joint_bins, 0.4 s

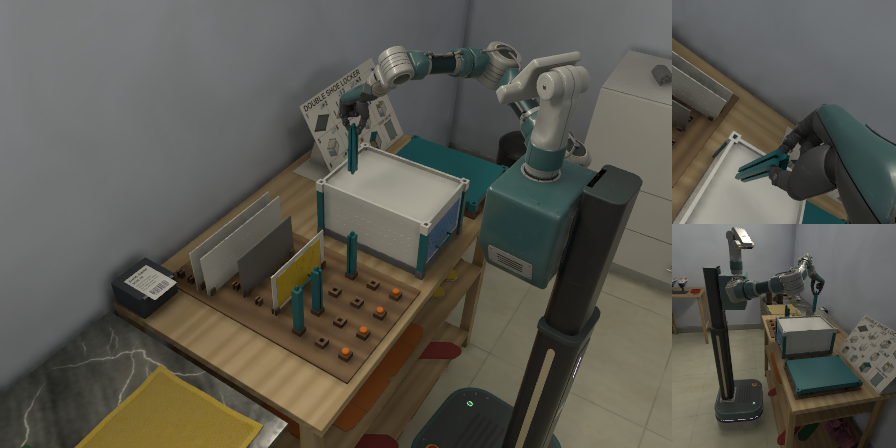R joints 108 34 -85 102 75 -85 64, 567 -28 1152, 0 0 -100, 100 9 0, 6, tips 15 33 124, 16 62 125, 7 45 63, -10 43 56, -22 42 51. Torso joints 688. Base. Camera -305 1093 2010, 49 -59 -64, -77 -64 0

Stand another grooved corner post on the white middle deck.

122 152 134 99 133 139 75 0 128 128 128 128 128 128 128 128 128 128 128 128 128 128 128 128 128 128 128
